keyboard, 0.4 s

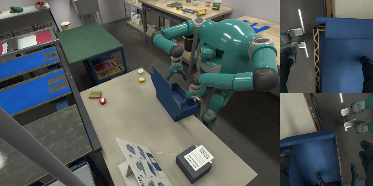R 180 702 820, 2 100 3, 96 -3 27, 126, tips 0 -75 145, 12 74 146, -12 74 147. L 255 807 684, -7 100 2, -93 -6 -37, 126, tips 0 77 145, 12 -75 147, -12 -75 146. Base. Camera 817, -6 69 72, 100 9 0

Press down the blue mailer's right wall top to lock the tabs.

R> a3 f12 w8 k2 j1 x1 L> x7
